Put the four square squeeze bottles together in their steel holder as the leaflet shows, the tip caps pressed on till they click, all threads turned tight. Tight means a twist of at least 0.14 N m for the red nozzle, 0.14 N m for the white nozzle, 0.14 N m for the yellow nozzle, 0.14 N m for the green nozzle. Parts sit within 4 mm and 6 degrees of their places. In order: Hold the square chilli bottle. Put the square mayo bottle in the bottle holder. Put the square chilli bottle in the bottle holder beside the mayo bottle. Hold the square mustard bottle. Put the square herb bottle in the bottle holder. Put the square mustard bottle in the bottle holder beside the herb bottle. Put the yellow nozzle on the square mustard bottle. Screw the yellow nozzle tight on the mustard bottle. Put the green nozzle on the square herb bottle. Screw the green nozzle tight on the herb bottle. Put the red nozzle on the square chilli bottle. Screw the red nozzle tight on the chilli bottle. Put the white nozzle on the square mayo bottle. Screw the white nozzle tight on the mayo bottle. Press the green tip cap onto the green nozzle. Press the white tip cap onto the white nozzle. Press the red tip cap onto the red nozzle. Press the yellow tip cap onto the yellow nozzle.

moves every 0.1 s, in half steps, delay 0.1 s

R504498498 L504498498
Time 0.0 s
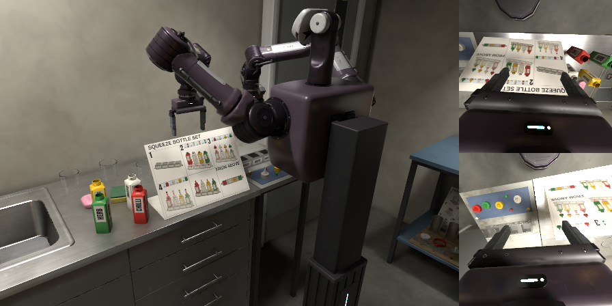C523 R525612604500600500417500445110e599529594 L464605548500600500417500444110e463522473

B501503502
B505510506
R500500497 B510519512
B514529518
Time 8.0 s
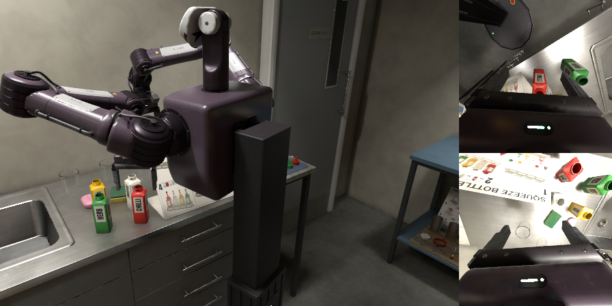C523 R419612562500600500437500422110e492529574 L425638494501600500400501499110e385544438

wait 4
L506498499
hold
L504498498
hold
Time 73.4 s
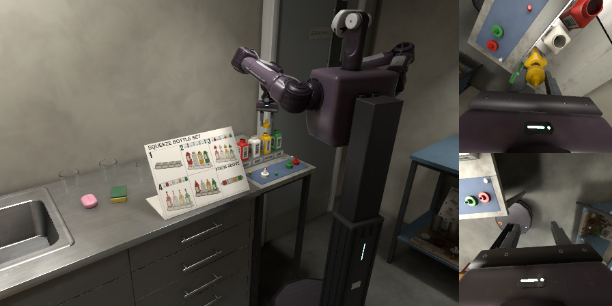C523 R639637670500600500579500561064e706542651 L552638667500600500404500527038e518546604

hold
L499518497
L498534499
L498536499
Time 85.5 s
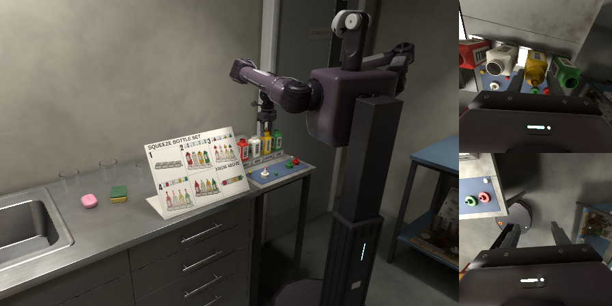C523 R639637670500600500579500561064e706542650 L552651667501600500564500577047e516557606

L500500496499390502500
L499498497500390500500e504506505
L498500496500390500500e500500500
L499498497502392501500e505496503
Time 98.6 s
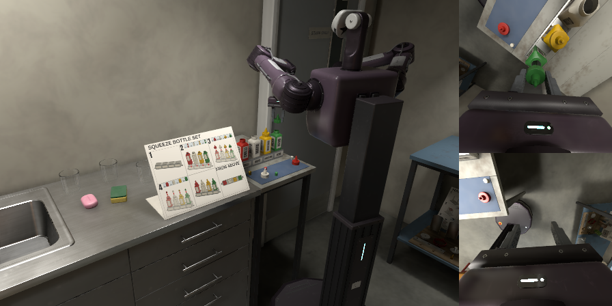C523 R639637670500600500579500561064e705542651 L568636679500600500404500528038e535545614

L498510496
hold
L499502497
hold
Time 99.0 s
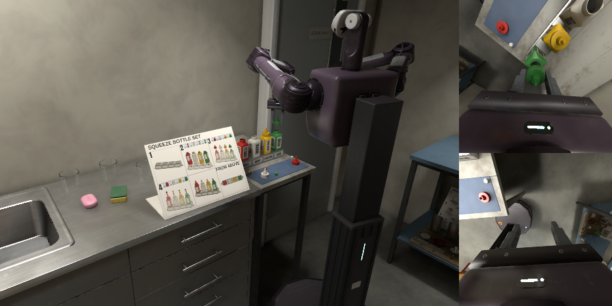C523 R639637670500600500579500561064e705542651 L567638679501600500404501528038e534547615

hold
hold
hold
hold
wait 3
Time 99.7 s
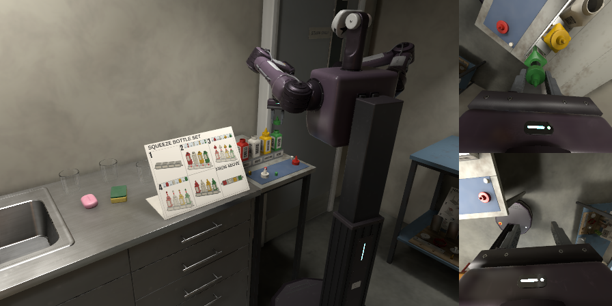C523 R639637670500600500579500561064e705542651 L568638679501600500404501528038e534547615

L499516494
L498532492500498500500
L497536493
L499532494
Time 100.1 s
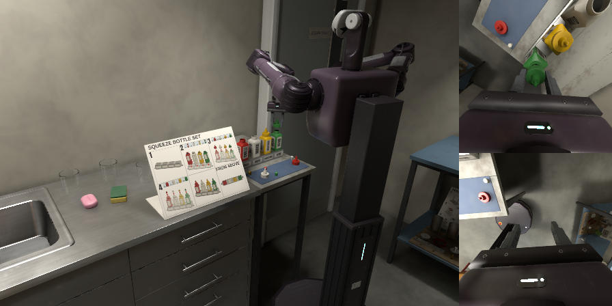C523 R639637670500600500579500561064e705542651 L568643679501600500404501527038e534549615

L499524494
L500516496
L499514497
L498512496
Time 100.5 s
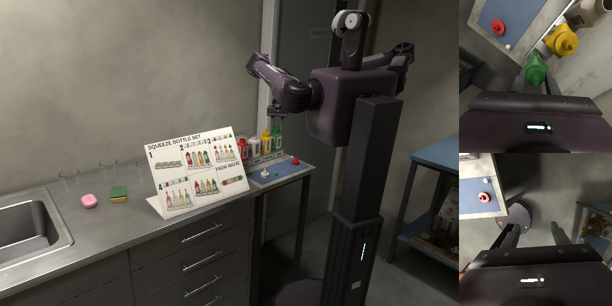C523 R639637671500600500579500561064e705542651 L568648679501600500404501527038e534552616

L498506496
hold
hold
L498502496500546500500e517488503
L498502496500594500500
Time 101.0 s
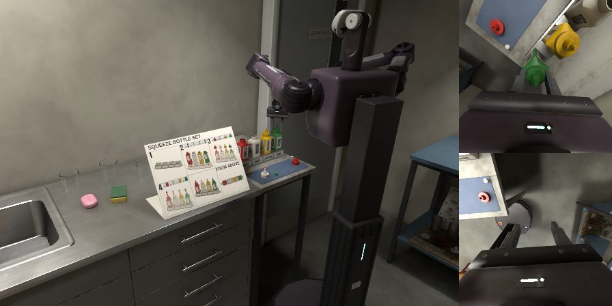C523 R639637670500600500579500561064e705542651 L567649679501600500404501527038e534553616

L499502497502610501500
L499502497502610501500
L498502496500610500500
L498502496500610500500e510498504
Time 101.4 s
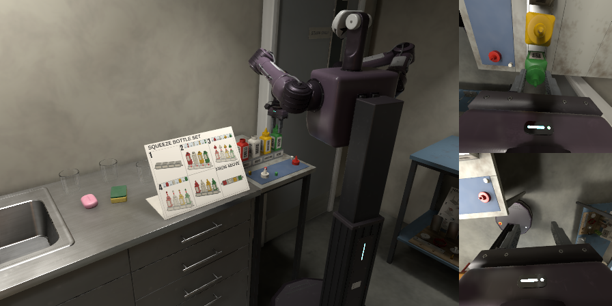C523 R639637670500600500579500561064e705542650 L567649679500600500449500586038e537548616

L499502494500612500500e504506505
L498502496500610500500e507504504
L499502494500610500500e510502504
L499502494500610500500e505504503
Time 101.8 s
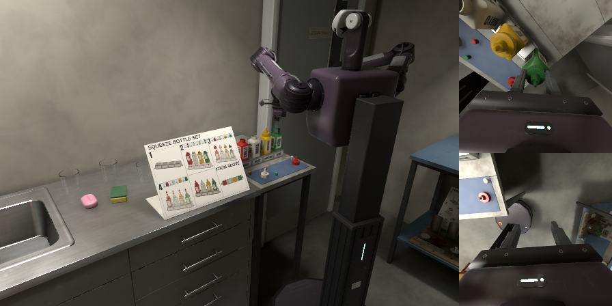C523 R639637671500600500579500561064e705542651 L567650679500600500529500596038e538546616

L499502494500612500500e502508504
L498502496500610500500e502508504
L498502496500610500500e507504504
L499502494500610500500e508500503
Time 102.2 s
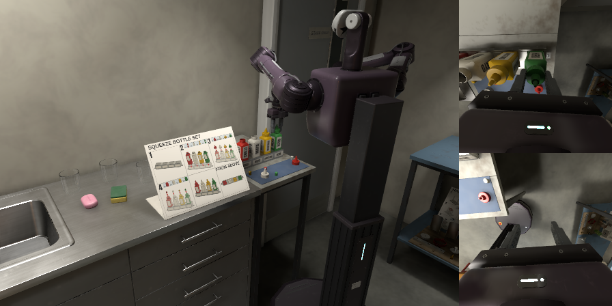C523 R639637671500600500579500561064e705542651 L567650679500600500591500542038e538546616

L499502494500610500500e505504503
L498502496500612500500e504510505
L498502496500610500500e502510504
L498502496500610500500e505504503
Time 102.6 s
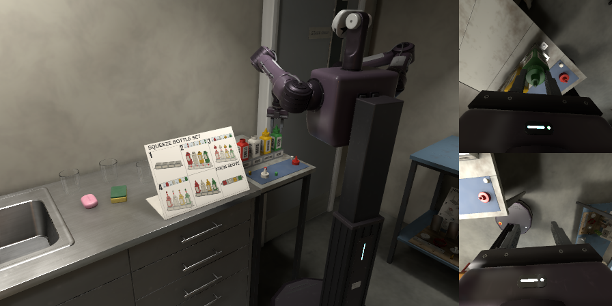C523 R639637670500600500579500561064e705542651 L567650679500600500592500461038e538546616

L498502496500610500500e507502504
L498502496500602500500e504508505
L499502494500564500500
L498500496500524500500
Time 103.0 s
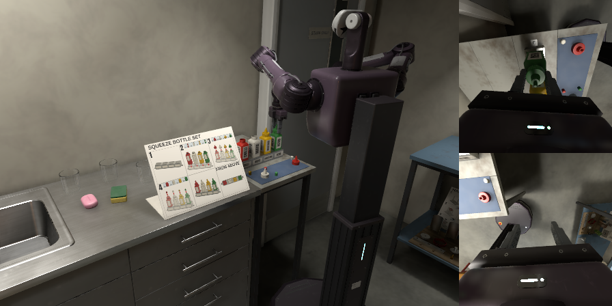C523 R639637670500600500579500561064e705542651 L567650679500600501535501406038e538546616

hold
hold
L499502494500500500510
L499502494500500500509
hold
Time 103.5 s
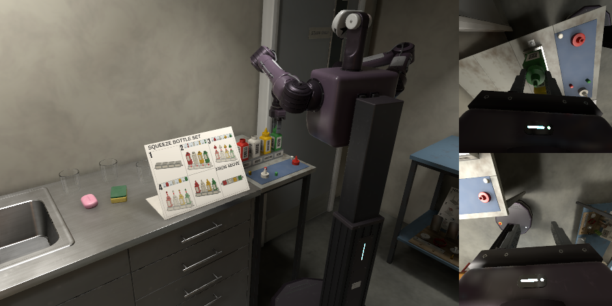C523 R639637670500600500579500561064e705542651 L567650679500600501525501403038e538546616

hold
hold
L499498497
L499496497500492500500
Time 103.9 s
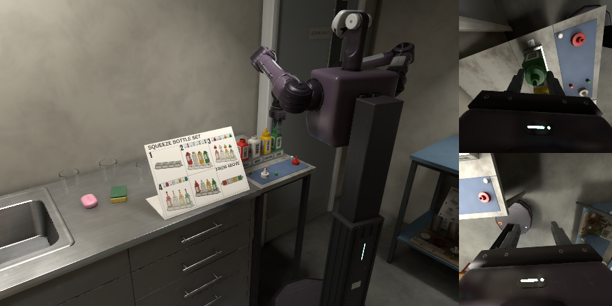C523 R639637671500600500579500561064e705542651 L567650679500600500525500403047e538546616

L499496497500452500500
L499498497500412500500
L498500496500394500500
L498500496500392500500
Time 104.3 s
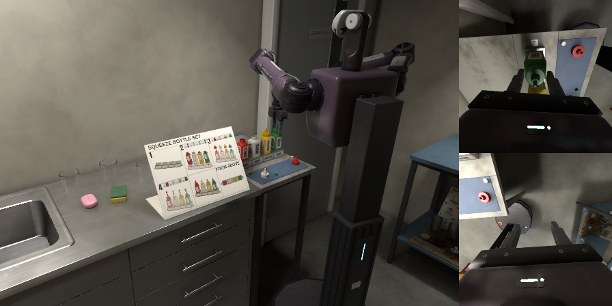C523 R639637670500600500579500561064e706542651 L568650679500600500557500418047e537549616

L498498496500392500500
L500498496500390500500
L500500496500390500500
L499500497500390500500e502514504
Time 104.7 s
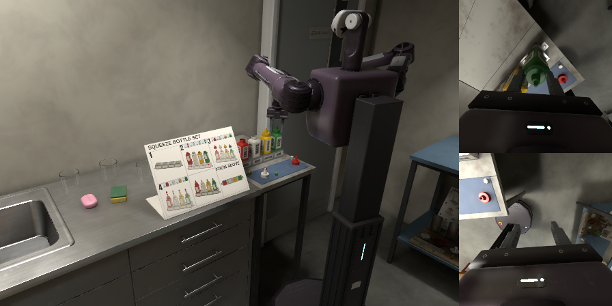C523 R639637671500600500579500561064e706542651 L567650679500600500599500487047e533556617

L499498497500390500500e508498503
L500498496500392500500e507502504
L499498494500392500500e505502503
L498498496500390500500e507504504
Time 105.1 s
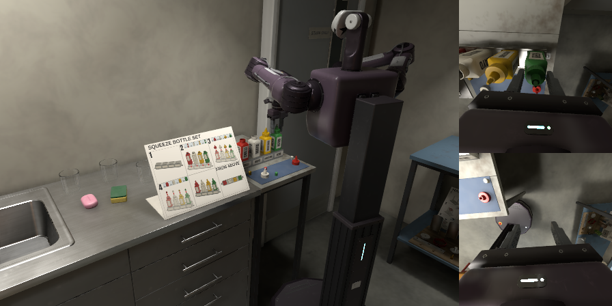C523 R639637670500600500579500561064e706542650 L568650679500600500576500565047e533557617

L498500496500390500500e507506504
L499498497500390500500e507504504
L499498497500392500500e507504504
L499498497500392500500e507504504
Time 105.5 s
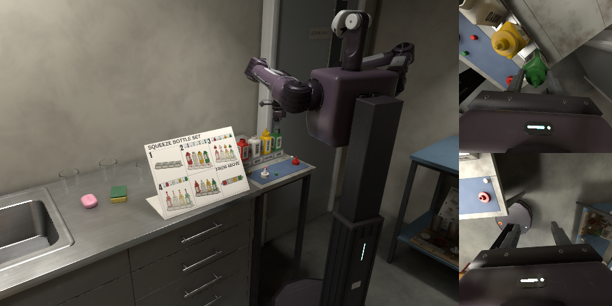C523 R639637671500600500579500561064e706542651 L567650679500600500503500600047e532557617

L499500494500390500500e507504504
L499500494500390500500e505504503
L498498496500390500500e505504503
L499498497500398500500e507504504
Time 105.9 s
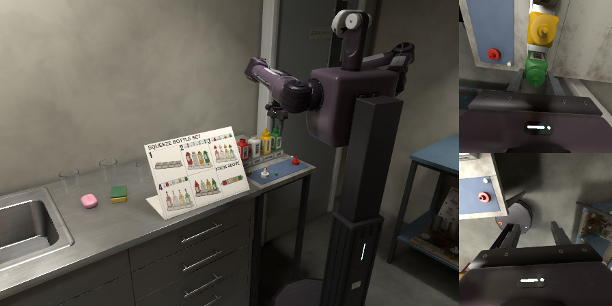C523 R639638670500600500579500561064e706542651 L567650679500600500428500569047e532557617

L499500497500438500500
L500500496500480500500
L498498496500496500500
L498498496
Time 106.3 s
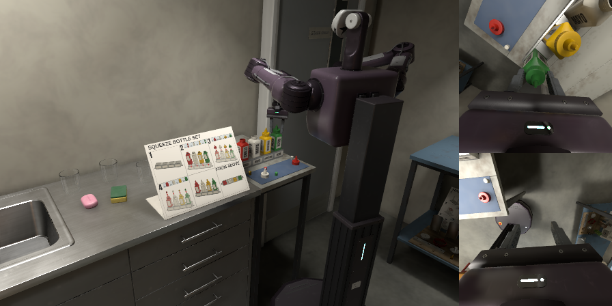C523 R639637671500600500579500561064e705542651 L568650679500600500404500527047e532558617

hold
L500498496500502500481
hold
L498498496
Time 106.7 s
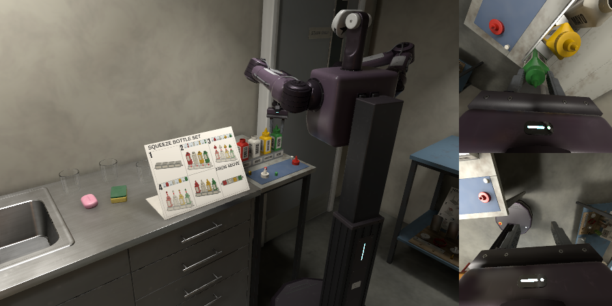C523 R639637670500600500579500561064e705542651 L568650679500600500404500527047e532558617

hold
L498498496500506500500
L499498497500546500500
L499500497500588500500e516476501
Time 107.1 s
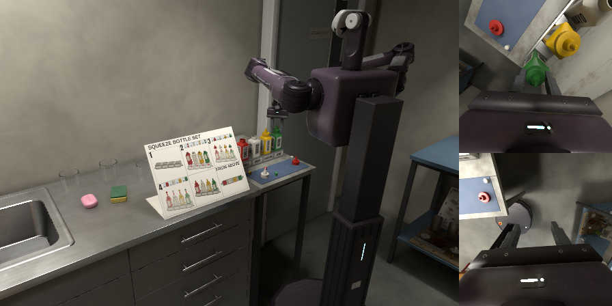C523 R639637671500600500579500561064e705542651 L567650679500600500404500529038e532558617

L498500496500606500500
L499500494500608500500
L500500496501610498500
L500500496501610498500e522470499
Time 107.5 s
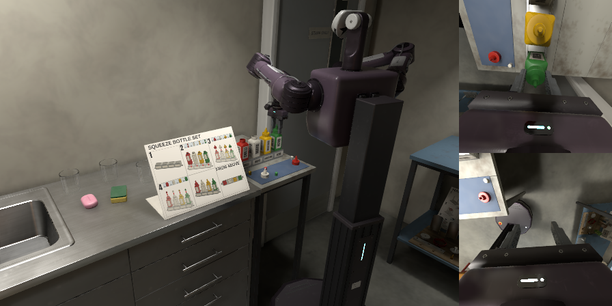C523 R639637670500600500579500561064e706542650 L567650679500600500449500586038e535552617

L499500494500610500500
L499500494500610500500e513490501
L499500494500608500500e502506504
L498500496498608499500e504508505
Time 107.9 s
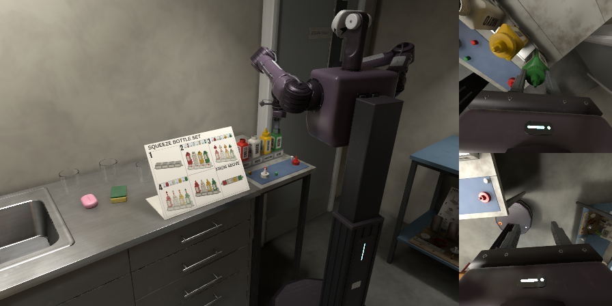C523 R639637670500600500579500561064e705542651 L567650679500600500530500595038e538547616

L498500496498610499500e507504504
L499500494498610499500e505506503
L499500494500610500500e505506503
L499500494498610499500e505506503
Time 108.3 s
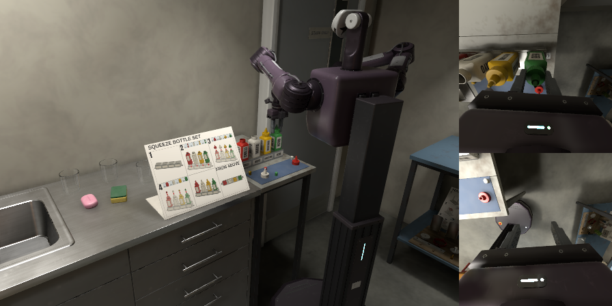C523 R639638671500600500579500561064e705542651 L567650679500600500591500542038e538547616

L499500494498608499500e507506504
L499500494498608499500e510500504
L499500494500610500500e506508506
L499500494500610500500e504508505
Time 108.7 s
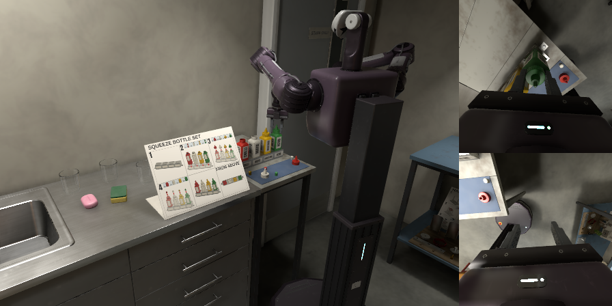C523 R639637671500600500579500561064e706542650 L567650679500600500592500461038e538546616

L498500496498610499500e508506505
L498500496497602501500e508506505
L499500494499564502500
hold
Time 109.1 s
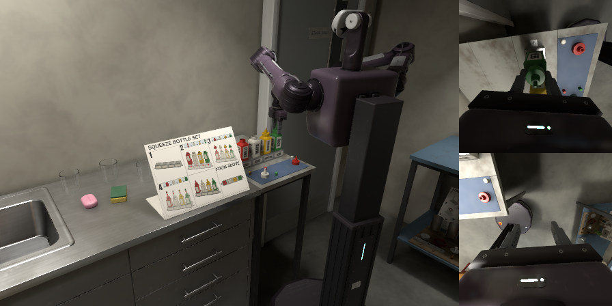C523 R639637670500600500579500561064e705542651 L567651679500600500534500406038e538547616

hold
L498498496498500499500
hold
hold
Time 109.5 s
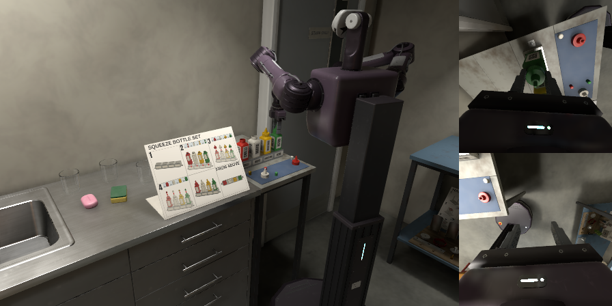C523 R639638671500600500579500561064e705542651 L568651679500600501525501403038e538546616

L499498494499500502510
L499498494499500502509
hold
hold
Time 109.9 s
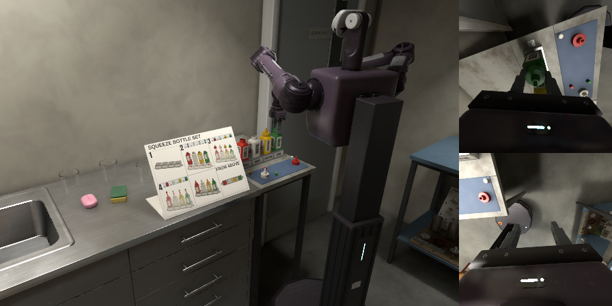C523 R639637671500600500579500561064e705542651 L568651679500600500525501403038e538546616

L498498496500492500500
L499500497500454500500
L499500497500412500500
L499500497500394500500
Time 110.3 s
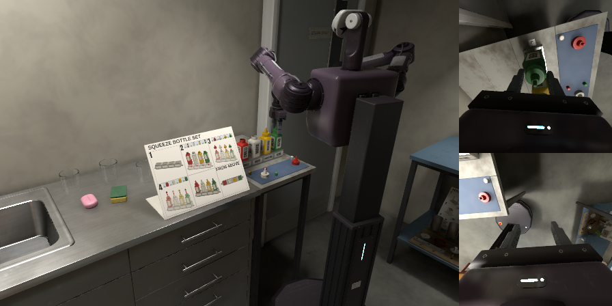C523 R639637670500600500579500561064e705542651 L567651679499600500540500408047e538547616

L498498496500392500500
L498498496500392500500
L499498497500390500500
L500500496500390500500
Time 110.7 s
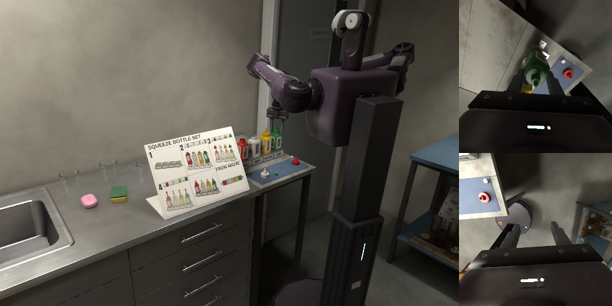C523 R639637671500600500579500561064e705542651 L567651679500600500594500466047e534554617

L499500494502390501500e501512503
L498498496502390501500
L499498497500392500500e507506504
L499500497500392500500e511498505
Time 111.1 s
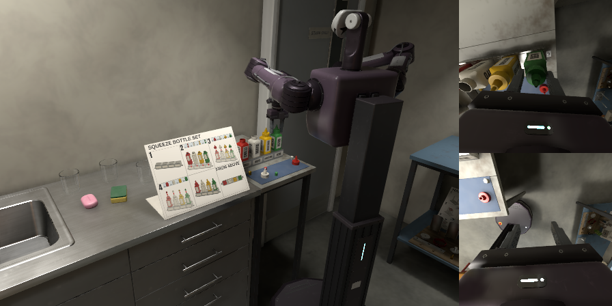C523 R639637671500600500579500561064e706542651 L567650679500600500588500547047e532558617

L499498497500390500500e508498503
L500498496500390500500e505506503
L499498497500392500500e505504503
L498500496500390500500e505504503
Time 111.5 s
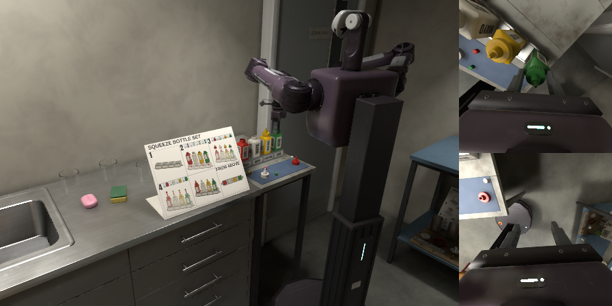C523 R639637670500600500579500561064e706542650 L568651679500600500524500597047e532558617

L499500494500390500500e505502503
L499498494500390500500e505502503
L499498497500390500500e503506502
L499500497500392500500e506500502
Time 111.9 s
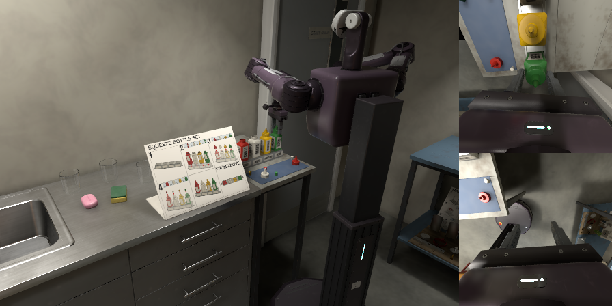C523 R639637671500600500579500561064e705542651 L567651679500600500444500583047e532558617

L498498496500400500500
L499496497500436500500
hold
hold
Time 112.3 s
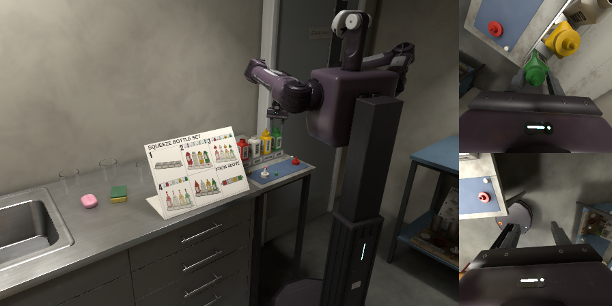C523 R639637670500600500579500561064e706542650 L567651679500600500404500528047e532559617

hold
L499498494500500500481
hold
hold
hold
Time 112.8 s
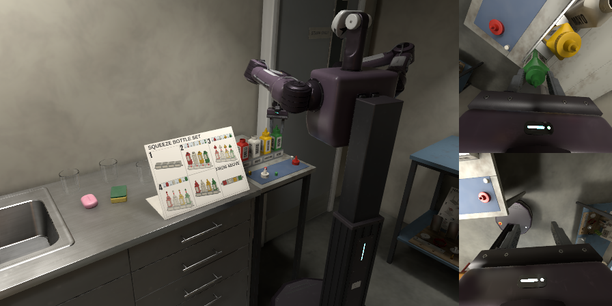C523 R639637670500600500579500561064e706542650 L567651679500600500404500527047e532559617

L499500497
hold
L499500497500508500500
L499500497500546500500
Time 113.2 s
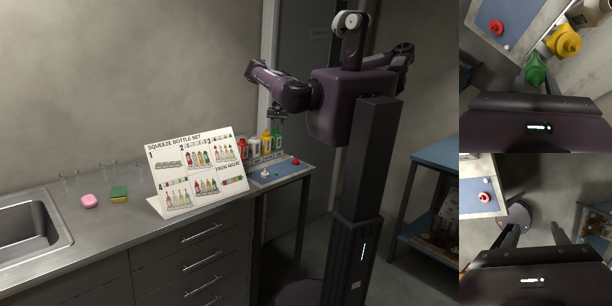C523 R639637670500600500579500561064e706542650 L567650679500600500404500527038e532559617

L499500497501588498500e513476501
L498500496501606498500
L500500496500610500500
L500500496500610500500
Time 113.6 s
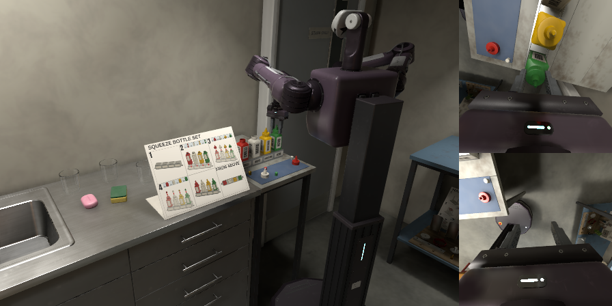C523 R639637670500600500579500561064e705542651 L567651679500600500432500574038e534555617

L500500496501610498500e519472500
L500500496501610498500
L500500496500608500500
L500500496498608499500e512496503
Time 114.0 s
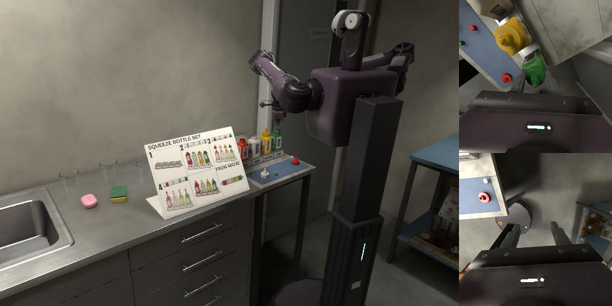C523 R639637671500600500579500561064e705542651 L567651679500600500520500598038e538547616

L499500494498610499500e503504502
L499500494498610499500e503504502
L499500494498608499500e501510503
L499500494498608499500e502510504
